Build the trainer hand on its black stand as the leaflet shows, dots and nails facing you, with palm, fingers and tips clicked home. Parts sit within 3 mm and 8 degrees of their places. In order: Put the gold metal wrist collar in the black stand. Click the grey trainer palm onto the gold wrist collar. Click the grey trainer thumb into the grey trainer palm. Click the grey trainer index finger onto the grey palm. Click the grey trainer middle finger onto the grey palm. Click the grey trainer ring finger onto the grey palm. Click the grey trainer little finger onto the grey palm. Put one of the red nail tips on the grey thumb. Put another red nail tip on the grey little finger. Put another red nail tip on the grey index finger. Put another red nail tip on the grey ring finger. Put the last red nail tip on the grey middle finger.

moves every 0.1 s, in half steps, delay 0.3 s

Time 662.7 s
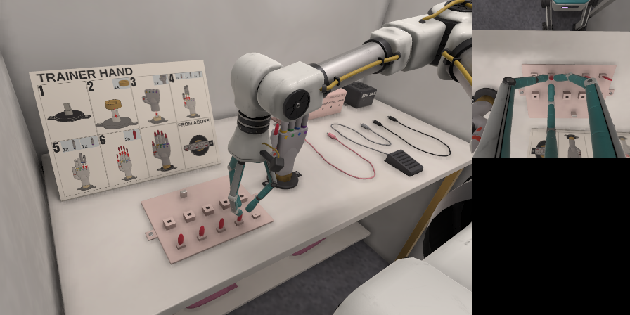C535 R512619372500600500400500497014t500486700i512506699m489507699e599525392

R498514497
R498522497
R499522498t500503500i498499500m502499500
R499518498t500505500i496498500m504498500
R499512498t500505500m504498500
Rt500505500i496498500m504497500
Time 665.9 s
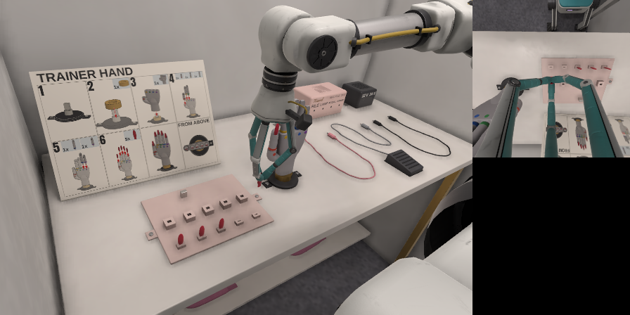C535 R523599381499600500400499497000t500496699i505503699m494504699e615519386

R574402582e546494472
R563412588
R551430591
R541450591
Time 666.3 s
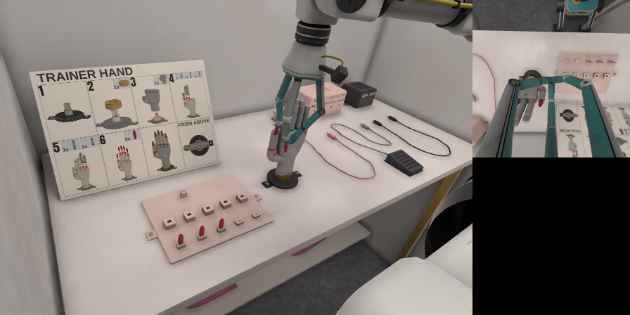C535 R536582392499600500400499496000t500496699i505503699m494504699e627518380

R536468590
R530488582t500514494i480491490
R526510570
R519520550
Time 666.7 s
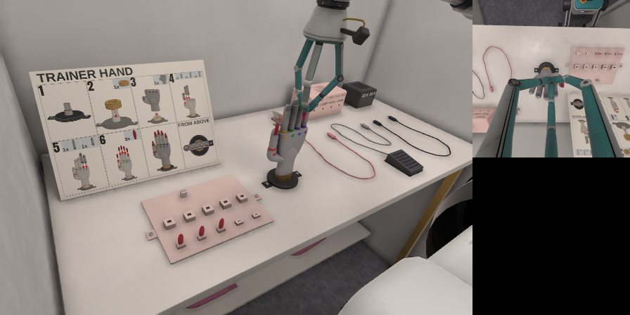C535 R546570407499600499400499496000t500496699i505503699m494504699e631517378

R511516529
R505506511
hold
hold
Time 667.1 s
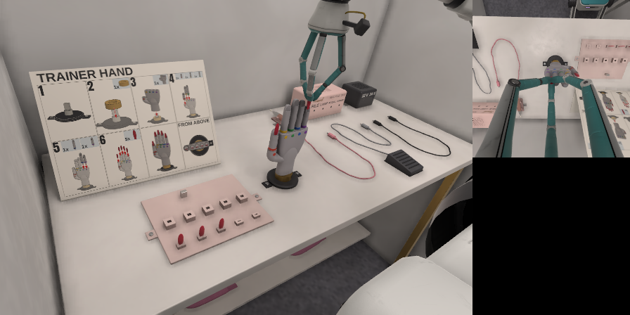C535 R550570420500600499400500496000t500496699i504503698m494504699e630519379

hold
hold
hold
R499498496504504502500
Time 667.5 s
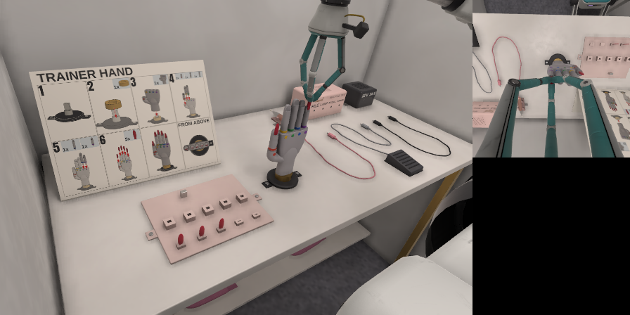C535 R551571421500600500400500496000t500496699i504503698m494504699e630519379

R501500494506506505500
hold
R502502496502504503500
R499504498
R499506498
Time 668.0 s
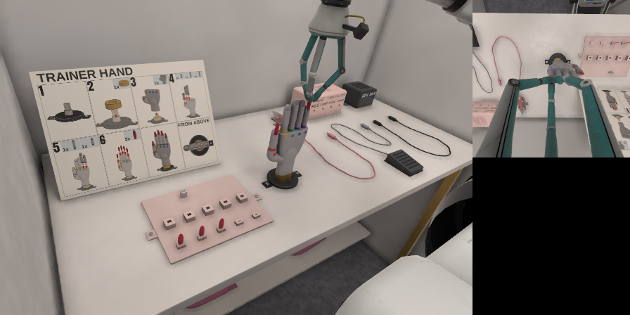C535 R551572421499600501400499498000t500496699i504503698m494504699e631520379

R499506496
R499508496
R500512497
R499514498t499513495i480492491e503500498
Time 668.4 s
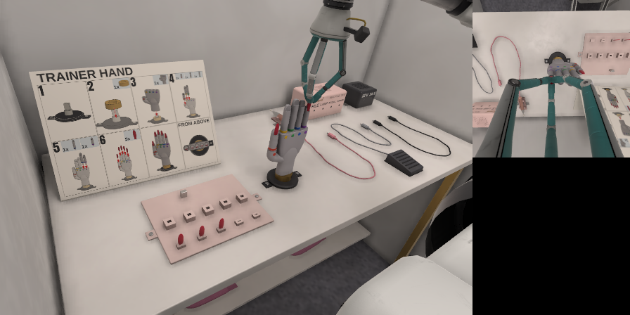C535 R551573421498600502400498499000t500496699i504503698m494504699e632521378

R500516497
R499518498
R499518498
hold
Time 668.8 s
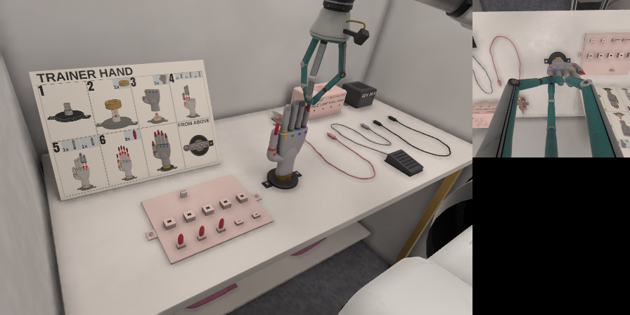C535 R551574421497600502400498499000t500496699i504503698m494504699e632521378

R500502497
R500498497
R500496497
hold
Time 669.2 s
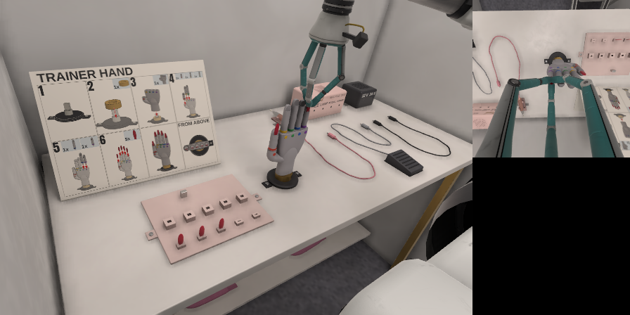C535 R551575421497600503400497499000t500496699i504503698m494504699e633520378

hold
hold
hold
hold
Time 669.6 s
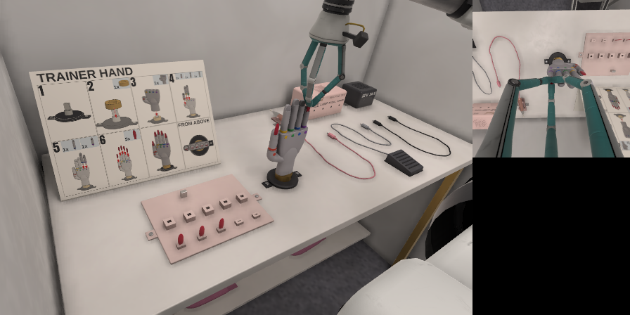C535 R551575421498600502400498499000t500496699i504503698m494504699e633520378

hold
Rt500507498i490496496m511493495
Rt500501500i500500501m500500501
Rt500499500i501500500m499500500
R499498498t500499500i501501500m499500500
Rt500498499i501501499m499500499
Rt500497499i502502499m498501499
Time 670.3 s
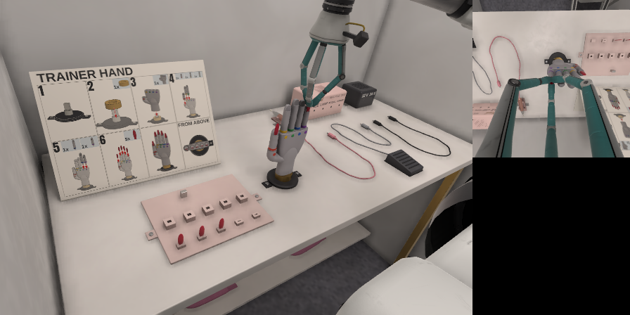C535 R551574421498600502400498499001t500495699i505503699m492505700e633520378

Rt500493500i505503500m496502500
Ri505503501m497502500
hold
Rt500499501
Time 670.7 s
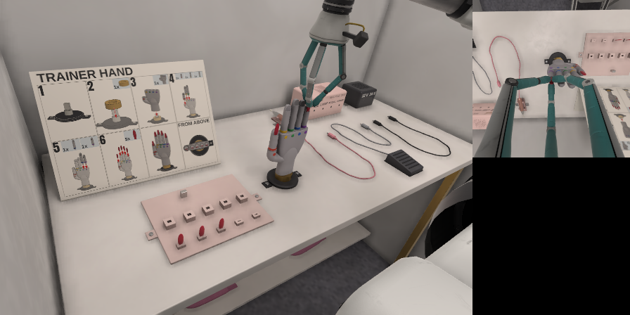C535 R551575421498600502400498499006t500491698i508505698m491506699e633520378

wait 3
R499476496
R499458491
R493452470
R489464441
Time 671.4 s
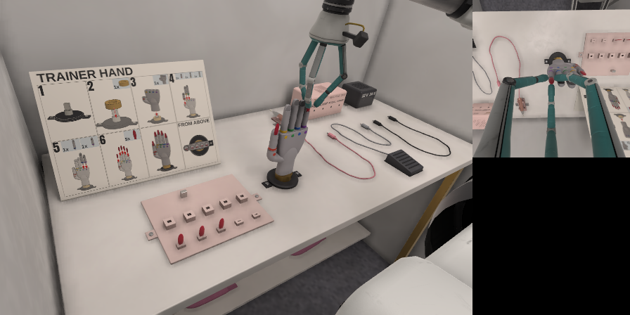C535 R551575421498600502400498499015t500486700i512507699m488507699e633520378

R482490407
R475512380
R462534369499500498500e510500493
R449548371497498500500
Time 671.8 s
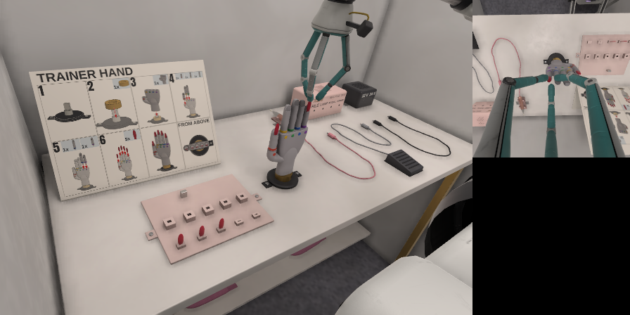C535 R551569418498600502400498499015t500486700i512507699m488507699e632519377

R435562382
R421572394496498498500
R413580407e436488534
R406584417e422490539
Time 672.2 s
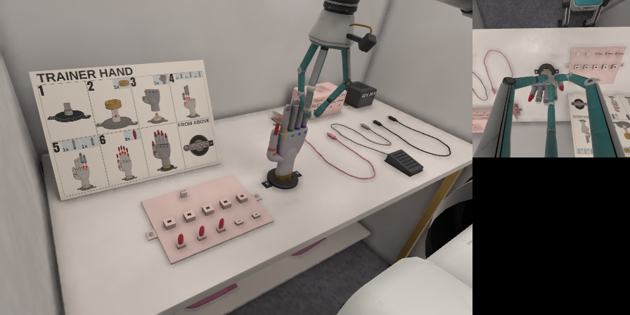C535 R545573399498600503400498499015t500486700i512507699m488507699e634518376

R400588427e409492541
R398590430498498501500
R396590437498498501500
R397592439
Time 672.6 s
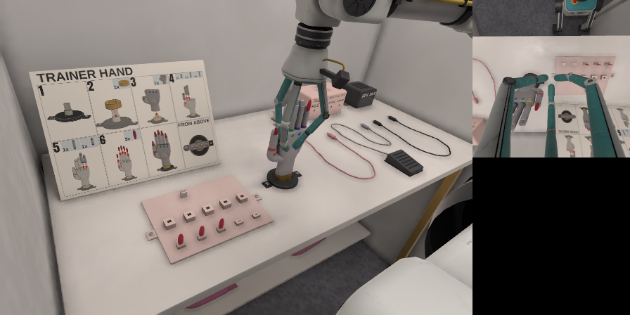C535 R532585384500600502400500498015t500486700i512507699m488507699e623516382

R401594441
R406594445498500501500
R430590457e411532520
R457580472e446534514
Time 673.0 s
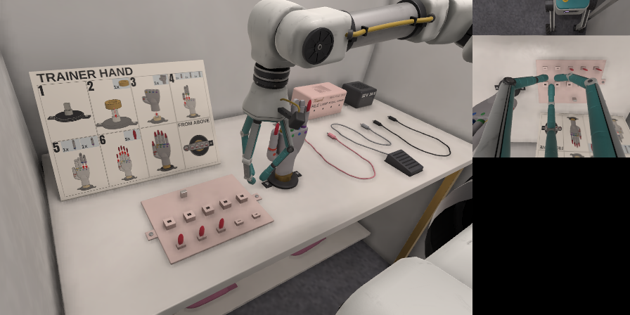C535 R515600374500600501400500498015t500486700i512507699m488507699e604516389

R479554485
hold
hold
hold
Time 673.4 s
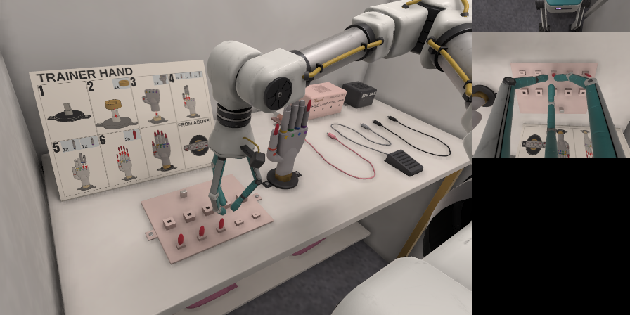C535 R503615367501600500400501498015t500486700i512507699m488507699e587520393

hold
R500498497
hold
hold
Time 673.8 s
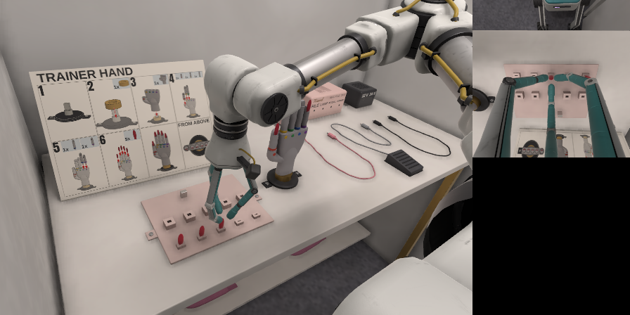C535 R502619366500600500400500498015t500486700i512507699m488507699e586522393

R499506498
R499512498
R499520498
R498522497t500504499i498499500m502499500
R499518496t500506499i496498500m504498500
R499512496t500505500m504498500
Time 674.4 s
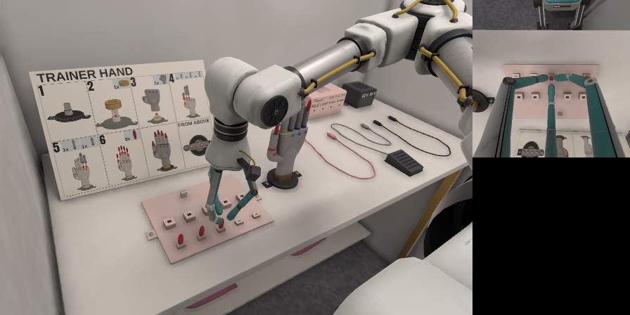C535 R502620366500600500400500498015t500486700i512507699m488507699e586523394

Rt500504500i496498500m504498500
Rt500504500i497498500m504497500
Rt500504500i497497500
Rt500499500i496497500m499500500
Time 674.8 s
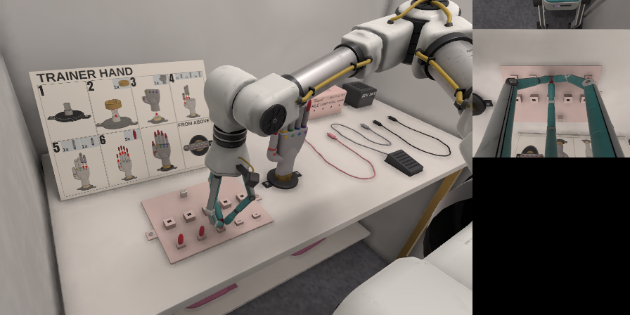C535 R502623366500600500400500498005t500492699i508505699m492505699e585525394

Rt500504498i495497498m506496497
Rt500510496i488494495m514492494
Rt500512495i487493493m516491493
hold
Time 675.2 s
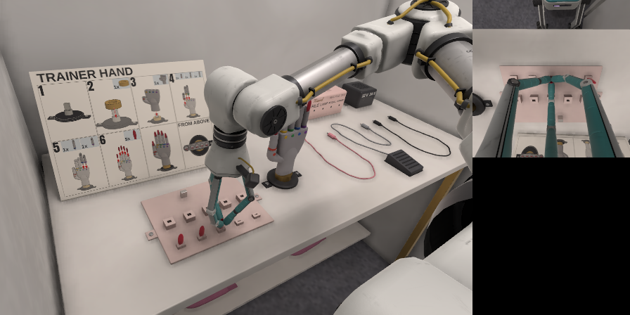C535 R502623366500600500400500498002t500493700i506503700m492504700e585525394

R499498498
Ri487493494m515490493
Rm516490493
Rt500511496i486493494
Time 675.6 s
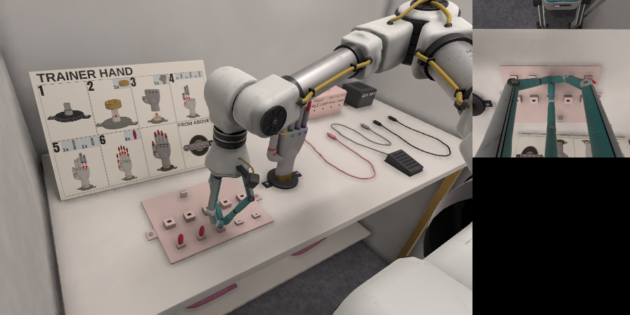C535 R502624366500600500400500498000t500495698i505503699m494504699e585525394

hold
Ri485492493m517489492
R500494497t500512496m518489492
R500484497i484492493
R500470497t500512495m518488491
R500452500t500513495i483492492m519488491
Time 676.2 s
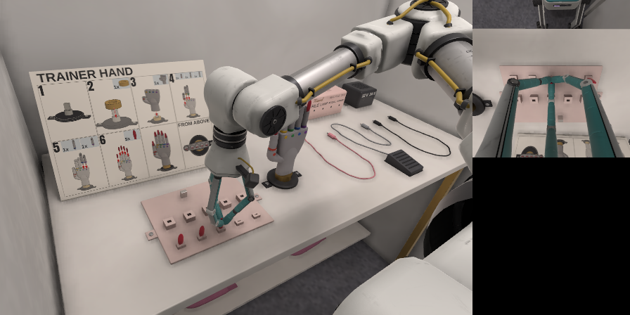C535 R502624366500600500400500498000t500495698i505503699m494504699e585525394

R510434510
R527416530i483491492e553460489
R543406550i482491491m520487490e575460481
R557402565t500514494
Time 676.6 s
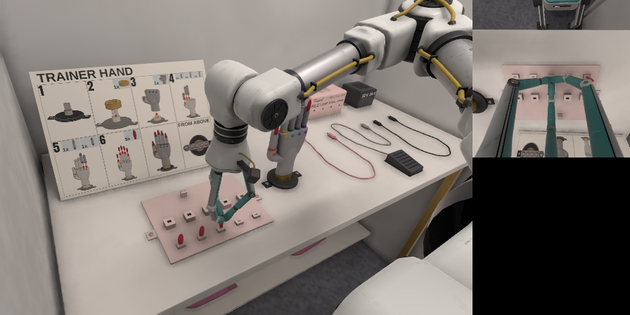C535 R502620366500600500400500498000t500495698i505503699m494504699e586523394

R564404572i481491491m521487490
R567404575
R569404576
R568404577e578484471
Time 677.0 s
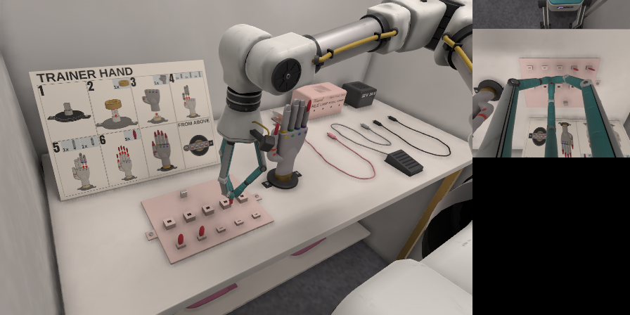C535 R508606373499600500400499498000t500496698i504503698m494504699e596517391

R569406578
R568406577500498497500
R568406577
R567406580
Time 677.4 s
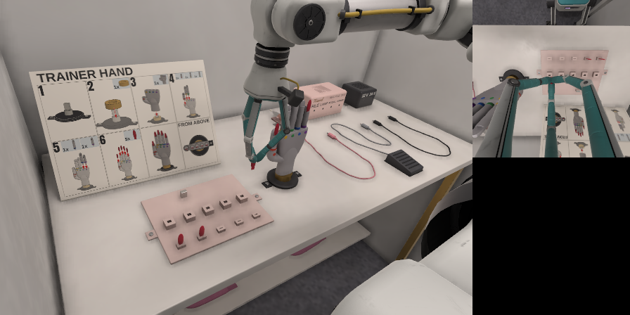C535 R519591386499600500400499498000t500496698i504503698m494504699e611515387

R564412575
R555424566
R539450558e514498492
R519478550e503498498
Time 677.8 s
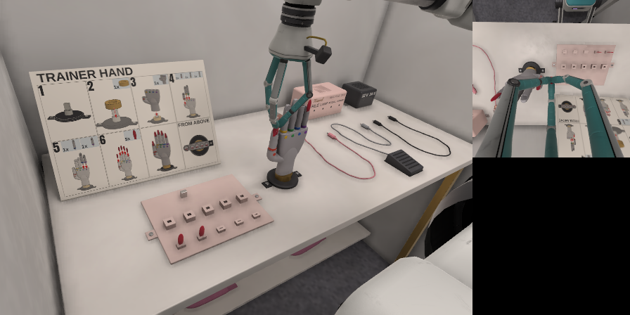C535 R530576399500600500400500497000t500496698i504503698m494504699e620513383

R504498539
hold
hold
hold
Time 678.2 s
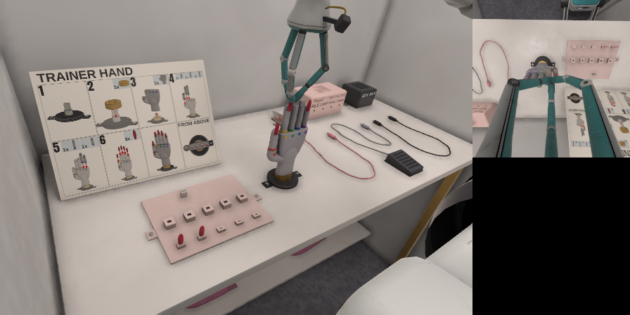C535 R537567410500600500400500497000t500496698i504503698m494504699e622513381

hold
hold
hold
hold
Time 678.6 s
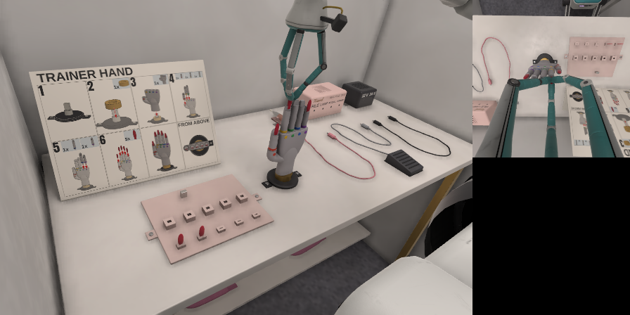C535 R537568413500600500400500497000t500496698i504503698m494504699e621513382

R499500498501504502500
R499502498500506503500t499513495i481492491
R500504497
hold
R499504496
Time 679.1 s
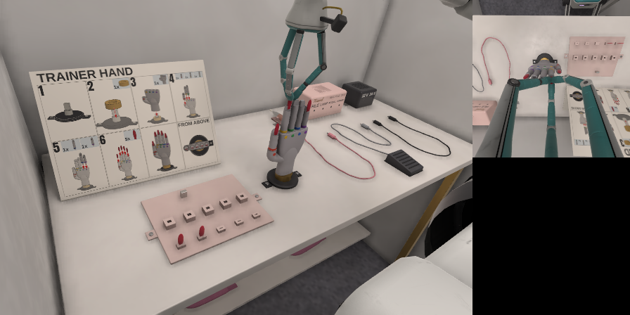C535 R537568413500600500400500498000t500496698i504503698m494504699e621513382

R498504497
R498506497
R499508498
R500512497
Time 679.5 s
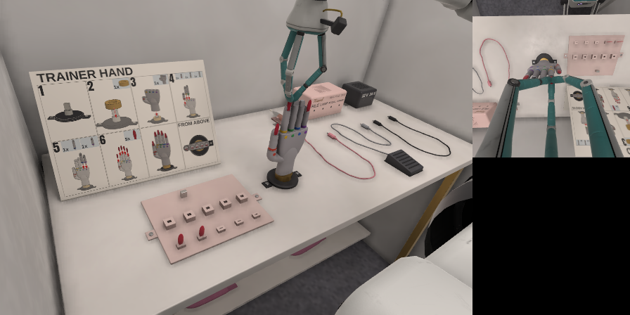C535 R537569413499600500400499499000t500496698i504503698m494504699e622513381

R500514497
R500518497
R499520498
R499518498
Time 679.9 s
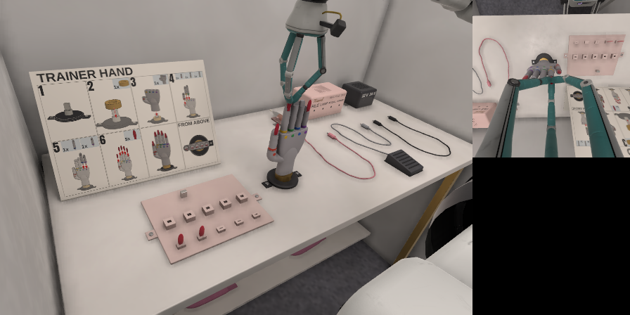C535 R537570413499600500400499499000t500496698i504503698m494504699e622514382

hold
R500504497
R500498497
hold
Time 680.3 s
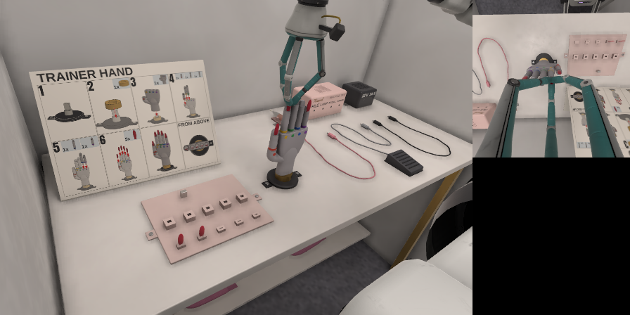C535 R537571413499600500400499499000t500496698i504503698m494504699e623515382

hold
hold
hold
hold
hold
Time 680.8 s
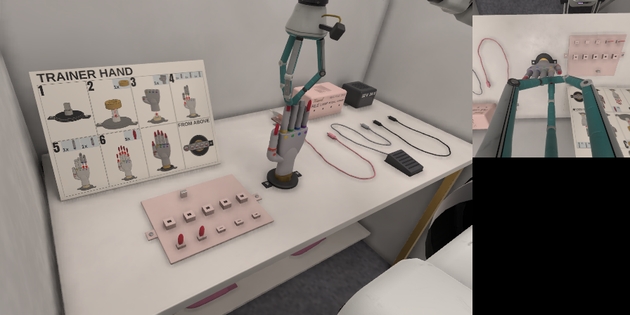C535 R537571413499600500400499499000t500496698i504503698m494504699e623515382

hold
Rt499506498i491496496m511493495
R498498497t500501500i500500501m500500501
Rt500499500i501500500m499500500
Rt500499500i501501500m499501500
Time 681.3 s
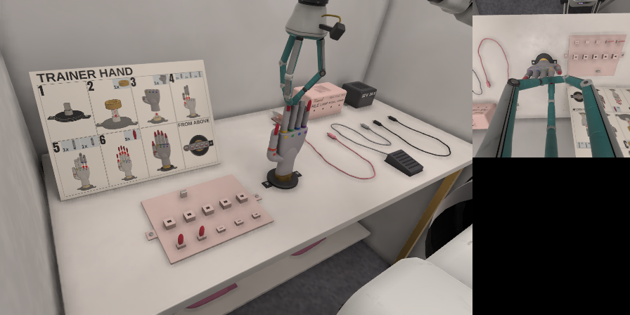C535 R537571413499600500400499499000t500496698i504503698m494504699e623515382

Rt500498499i501501499m499501499
Rt500498500i502502500m498501500
R500498497t500494500i504503500m496502500
Rt500493501i504502501m497501500
Rt500495501
Rt500499501i502500501
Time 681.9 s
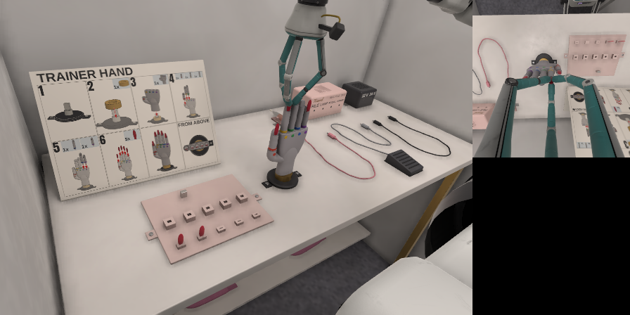C535 R537571413499600500400499499006t500492698i508505699m491506699e622515382

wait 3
R499478496
R498462494
R487460482
R474478467e487482499
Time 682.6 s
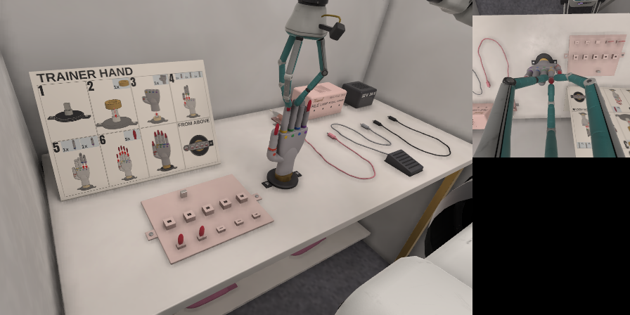C535 R537571413499600500400499499014t500486700i512506700m488507699e622515382

R456512446
R441544429
R430566417
R427576412
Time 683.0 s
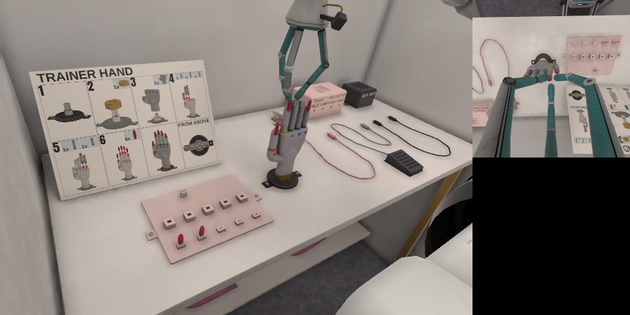C535 R536567411499600500400499499014t500486700i512506700m488507699e621512382

R424578409500498500500e452502520
R425580406
R423580407
R423582407
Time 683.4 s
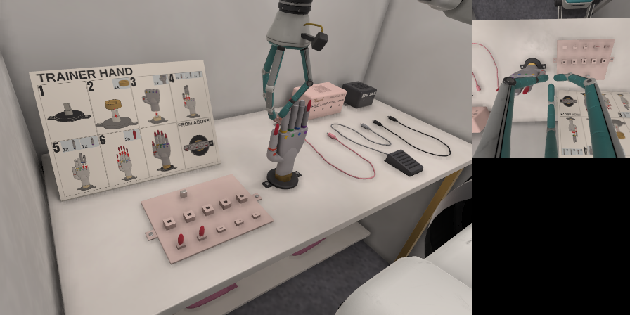C535 R525575400500600500400500499014t500486700i512506700m488507699e615512384

R424582409
R426582408e411512520
R426580408
R424580409500498500500
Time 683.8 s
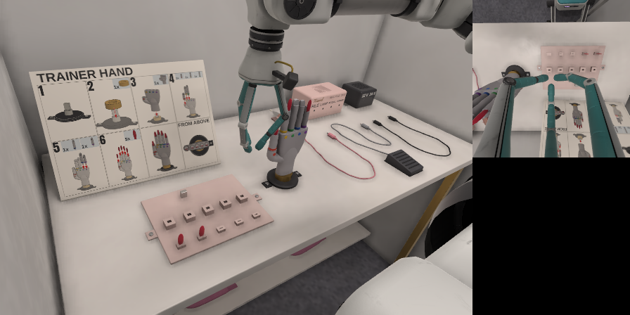C535 R513589385500600500400500499014t500486700i512506700m488507699e604512388

R428584411
R433586418
R453582438e431536510
R472572461e457538509
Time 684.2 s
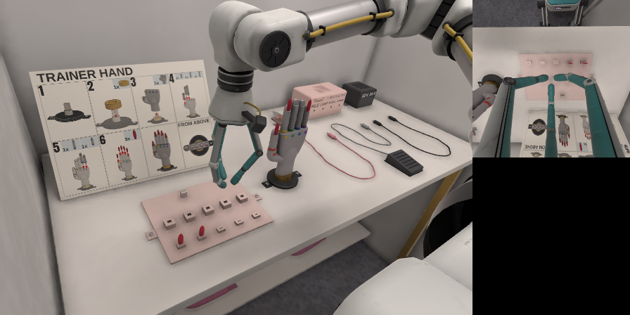C535 R501602371500600500400500498014t500486700i512506700m488507699e588513391

R489548481500500503500e481524504
Re498518504
R499508496
hold
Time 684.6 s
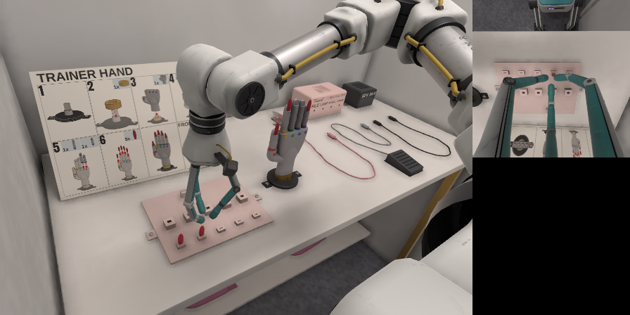C535 R492616360501600500400501498014t500486700i512506700m488507699e574519392

hold
R499498498
hold
hold
